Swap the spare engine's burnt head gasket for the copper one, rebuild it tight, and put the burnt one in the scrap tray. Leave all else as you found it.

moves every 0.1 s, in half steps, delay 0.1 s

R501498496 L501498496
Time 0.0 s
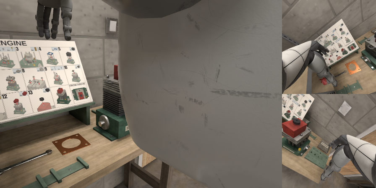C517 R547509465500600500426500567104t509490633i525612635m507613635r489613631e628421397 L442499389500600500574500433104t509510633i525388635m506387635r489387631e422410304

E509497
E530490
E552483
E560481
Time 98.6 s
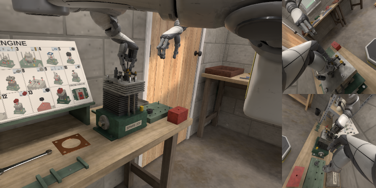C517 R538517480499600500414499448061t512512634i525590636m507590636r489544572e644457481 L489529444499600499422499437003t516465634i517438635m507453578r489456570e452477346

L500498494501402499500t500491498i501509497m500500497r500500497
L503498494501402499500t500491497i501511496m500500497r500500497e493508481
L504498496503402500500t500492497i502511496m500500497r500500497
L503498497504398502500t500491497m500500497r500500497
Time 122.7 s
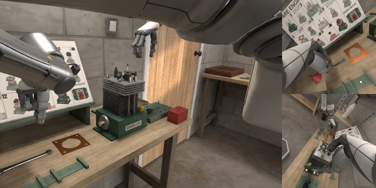C517 R506515456500600500424500434061t512512634i525590636m507590636r489544572e610459484 L427563375500600500572500430001t517461634i517437635m507451568r489454561e449483272

R434492447499490501500 L482562478
R450494459500492503500 L492562486
R468496472500494503500 L495560491t500494498i501507498
R485496487 L499560496t500497499i500504499m499501501r500500501
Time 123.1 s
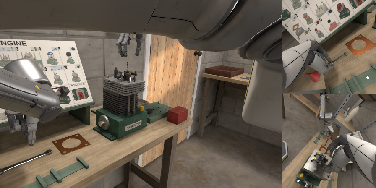C517 R491514445501600500430501429061t512512634i525590636m507590636r489544572e593459481 L422577370500600500572500430001t517461634i517437635m507451568r489454561e450490271

L503562500t500497499m499501502r500501502e498544518
L503562500t500496499m500501503r500501502
R504498502500500500500 L503558500t500496499r500501502
L503544500t500496499m500500502
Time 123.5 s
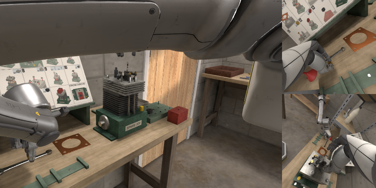C517 R489513443500600500431500428061t512512634i525590636m507590636r489544572e591460480 L422590369500600500572500430002t516462634i517437636m507452570r489454562e450499273

L501528499t500496499
L503518500t500496499
L503512500t500496499
L503504500
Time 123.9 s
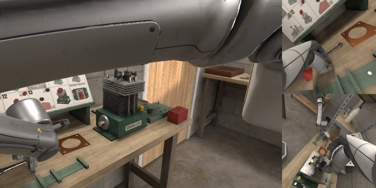C517 R489513443500600500431500428061t512512634i525590636m507590636r489544572e590460480 L422598369500600500572500430002t516463634i517437636m507452572r489455564e451505274

Lt500495499i501505499
Lt500493498i501506498
Lt500492498i501507498m500500499r500500499
Lt500491497i501509497m500500498r500499498
Lt501490497i502510497m500499497
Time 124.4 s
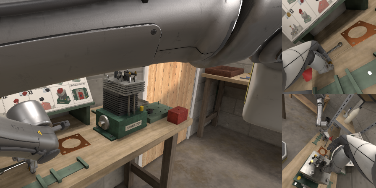C517 R489513443500600500431500428061t512512634i525590636m507590636r489544572e590460480 L421599369500600500572500430001t516462634i517437636m507452571r489455563e451506274

R506498500 Lt501489497i502511497r500499498
R506498503 Lt501489497
Lt500489496m500500499
Lt500489497
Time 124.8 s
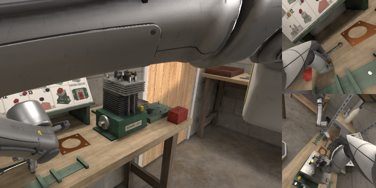C517 R489513443500600500431500428061t512512634i525590636m507590636r489544572e591460480 L421599369500600500572500431001t517462634i517437636m507451569r489454561e451506274

Lt500489497
Lt500489497
R504508499 Lt500494498i501506498
R504524499 Lt500499500i500501500
